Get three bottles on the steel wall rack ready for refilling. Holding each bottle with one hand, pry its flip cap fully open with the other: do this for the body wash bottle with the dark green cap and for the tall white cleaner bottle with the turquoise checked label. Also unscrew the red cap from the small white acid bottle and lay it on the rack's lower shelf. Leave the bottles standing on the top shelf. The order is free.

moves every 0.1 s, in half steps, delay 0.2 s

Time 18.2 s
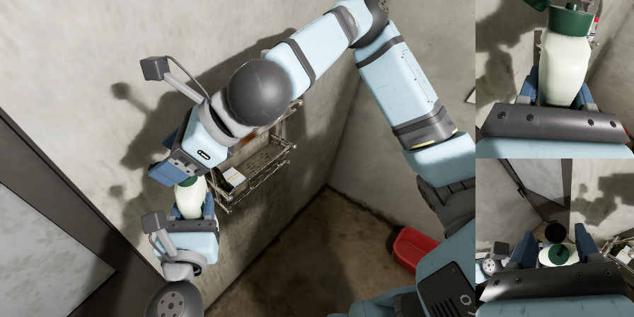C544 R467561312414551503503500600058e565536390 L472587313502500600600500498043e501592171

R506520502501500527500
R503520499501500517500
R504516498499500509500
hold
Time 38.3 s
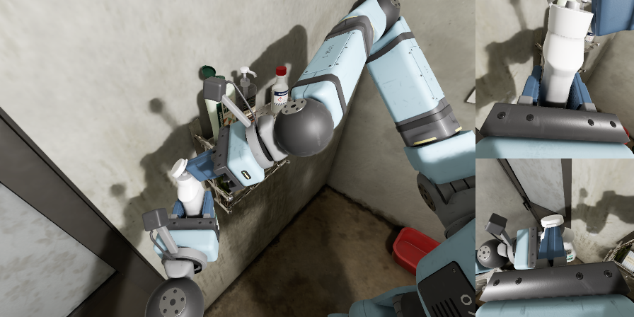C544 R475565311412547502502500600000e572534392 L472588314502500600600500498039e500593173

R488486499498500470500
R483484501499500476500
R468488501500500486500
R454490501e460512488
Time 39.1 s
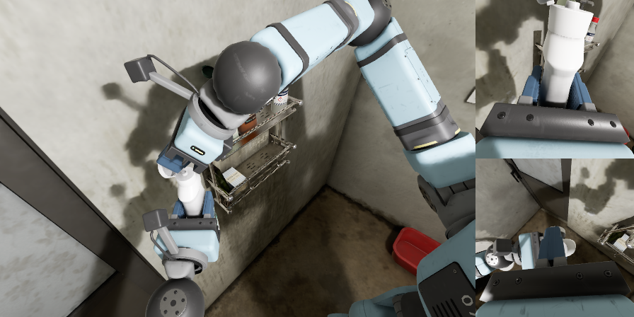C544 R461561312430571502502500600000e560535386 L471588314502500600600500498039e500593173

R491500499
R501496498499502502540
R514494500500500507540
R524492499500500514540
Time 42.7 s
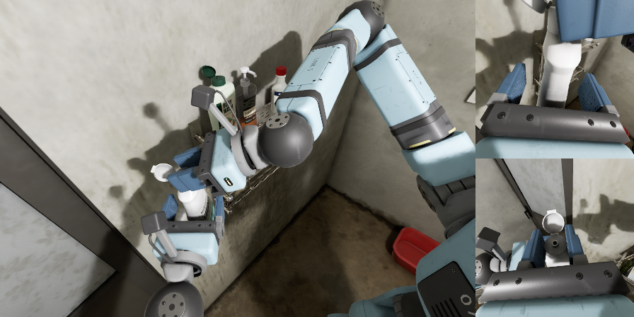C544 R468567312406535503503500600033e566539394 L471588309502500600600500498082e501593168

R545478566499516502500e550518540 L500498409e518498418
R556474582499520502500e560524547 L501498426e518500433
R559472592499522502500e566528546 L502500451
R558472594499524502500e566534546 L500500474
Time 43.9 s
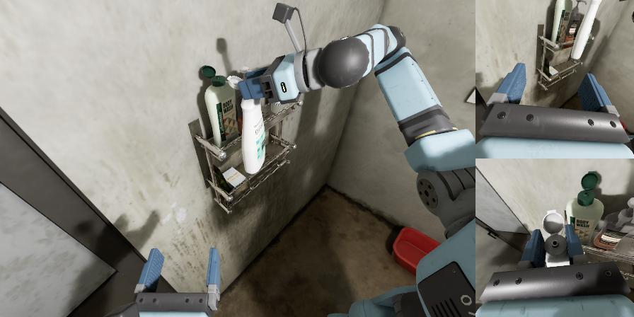C544 R502552364416533542545499590033e603564420 L471588287503500600600500497082e506593147

R564472595501524503500
R565470598501524503500 L501500498
R562470594499524502500
R552474588498522503500
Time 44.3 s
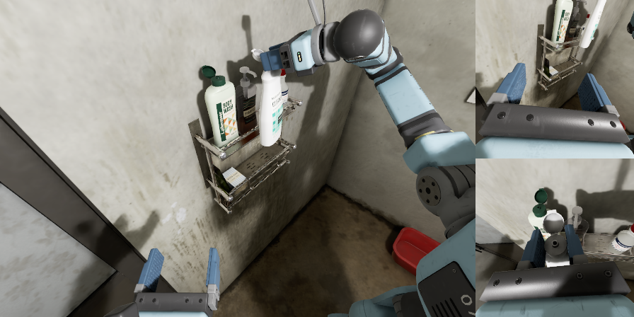C544 R515546385424532556559499581033e609580425 L471588287503500600600500497082e506593147

R537480582499520502500
R510486579499516502500
R481492572
R461502566499504502500
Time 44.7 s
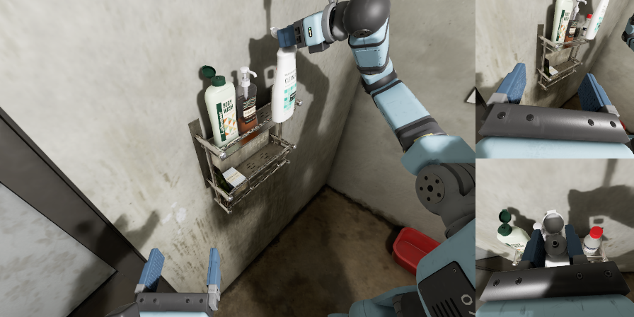C544 R525541406434532568571500570033e611591427 L471588287502500600600500498082e506593147

R451510559
R456520545
R471532529501500498500
R486540514
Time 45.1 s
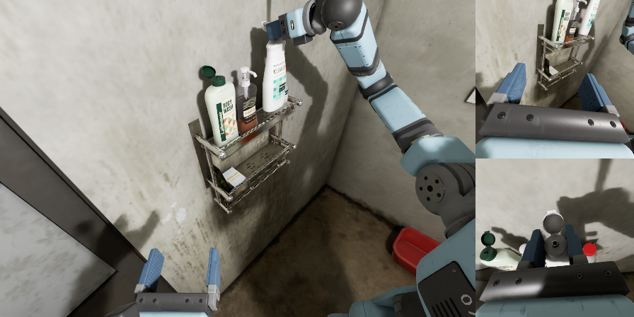C544 R516543419435532569573501569033e610595428 L471588287502500600600500498082e506593147

R495548504
R500546500
R500538500
R501526498
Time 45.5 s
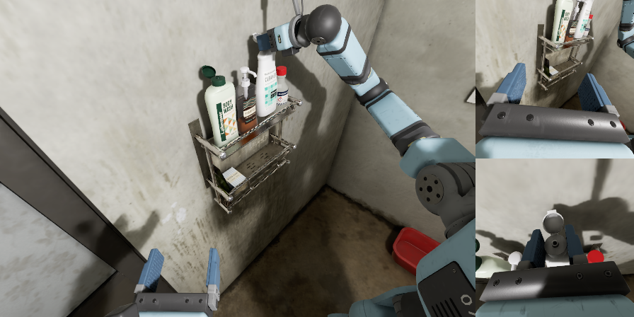C544 R513554422435532569573500569033e609604428 L471588287503500600600500497082e506593147

R501514498
R501504498
R501500498
hold
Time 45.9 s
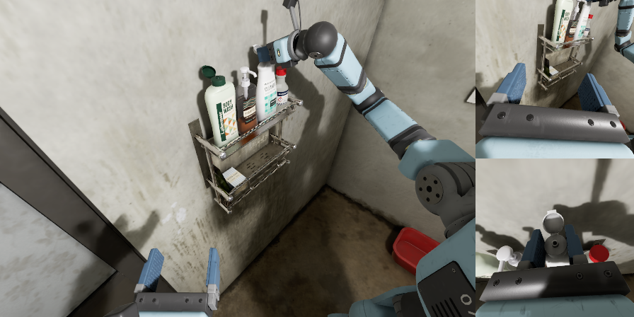C544 R513558422435532569573500569033e609609428 L471588287503500600600500497082e506593147

hold
R500502500500500500513
hold
hold
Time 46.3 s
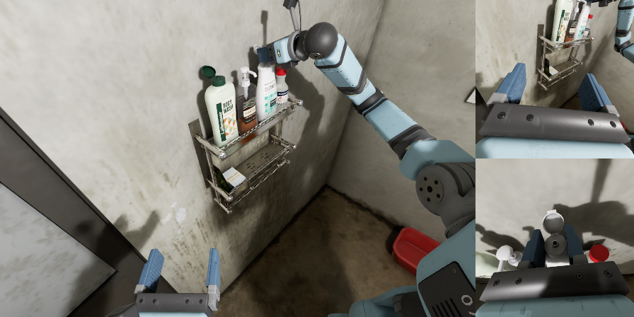C544 R514558422435532569573500569033e609609428 L471588287503500600600500497082e506593147

R499502502498500499500
hold
hold
R503498495 L500504500500500500512
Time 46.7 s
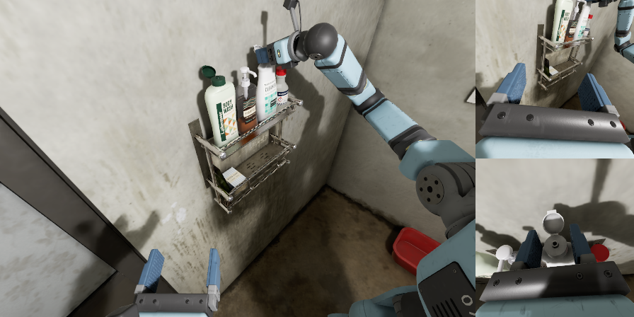C544 R513559422435532569573500569046e609609428 L471588287503500600600500497082e506593147

R509496489 L500512500
R522494478 L501526503
R534492463 L501538503
R545496460500500500503e507508500 L499550504
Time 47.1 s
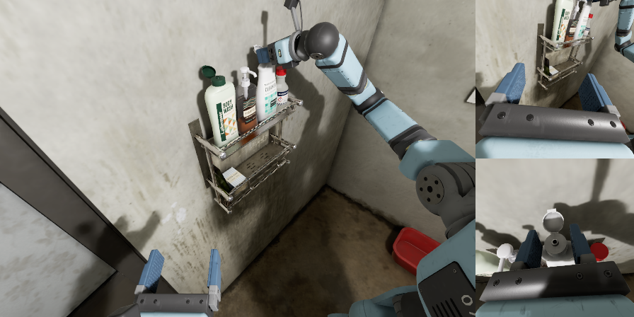C544 R515558420435532569573500569046e609609428 L471590287503500600600500497094e505596147

R554506469e508528498 L499558504
R557524490498500499500e502562494 L499562504
R560540514 L500562507
R559552530 L500560507
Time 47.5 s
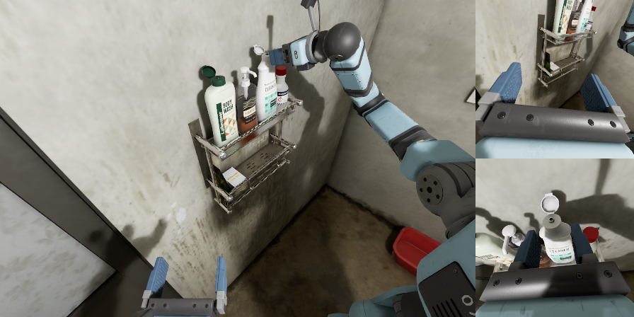C544 R526559412435532569572500569049e610617427 L471601288503500600600500497094e505605148

R558556536498500499500 L500562507
R548548529498502496500 L499560504
R531530518e515550484 L501554503
R516516508e516522491 L502542501
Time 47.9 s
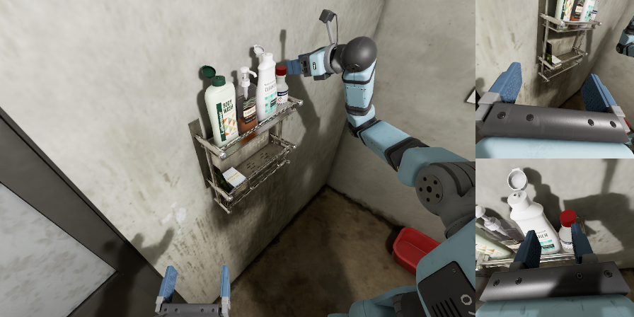C544 R539570419435533568572501569049e610640421 L471615289502500600600500498094e505616149

R505506503500500500500 L502530501
L499516502
L499508502
hold
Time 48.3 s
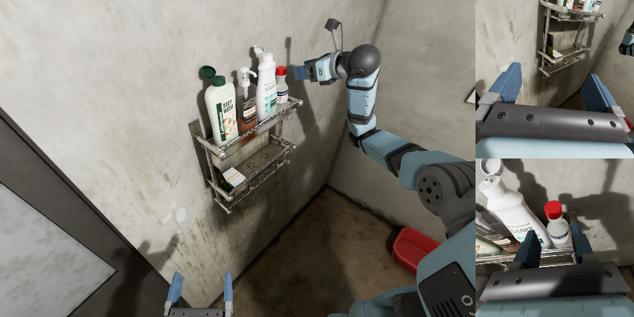C544 R542573420435534568573500569049e612643420 L471624290503500600600500497094e506622150

R500500500
hold
hold
hold
hold
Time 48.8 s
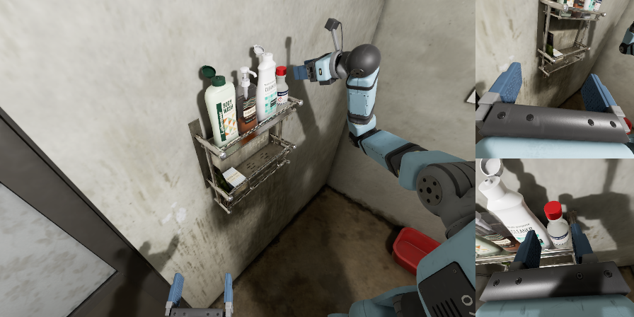C544 R542573420435534568573500569049e612643420 L471624290503500600600500497094e506622150

hold
R496502507500496500500
R487508516500492500500
R473516530500488500500
R463520541500484500500
R462518542500484500500
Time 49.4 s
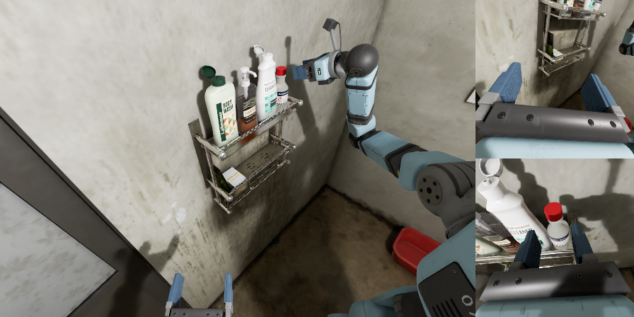C544 R539574424432534564569500573049e613646419 L471624290503500600600500497094e506622150

R464514536500490500500
R465508527500496500500
R468504522 L499498497
R476504518
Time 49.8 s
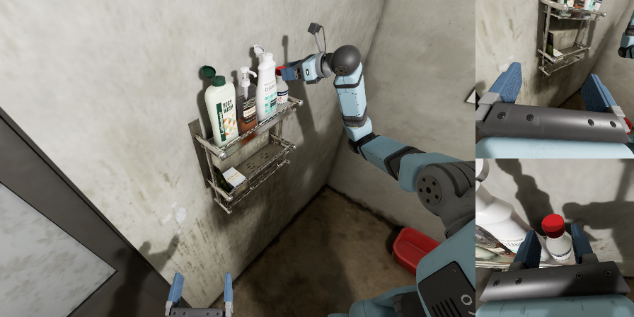C544 R531578432427534559563500578049e613648418 L471624290503500600600500497094e506622150

R487504513 L500500500
hold
R499500502
R500498500500500500460
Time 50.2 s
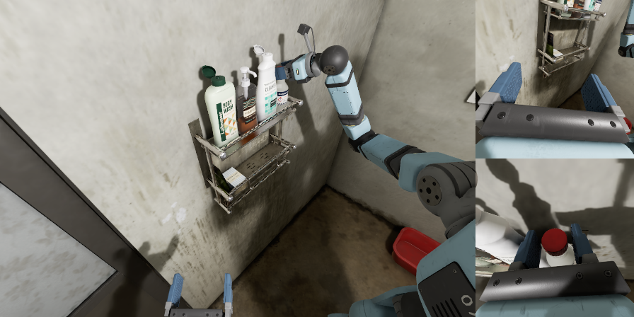C544 R527578435427534559562500578049e613647418 L471624290503500600600500497094e506622150

R500500500500500500460
R500500500500500500460
R500500500500500500460
R500500500500500500490
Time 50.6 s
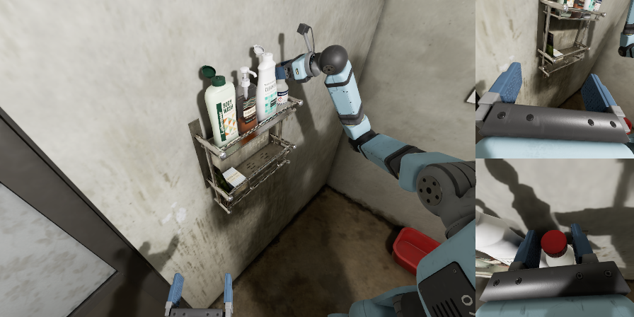C544 R527578435427534559562500578034e613647418 L471624289503500600600500497094e506622150

R501500498500500500490
R501500498500500500490
R500500500
hold
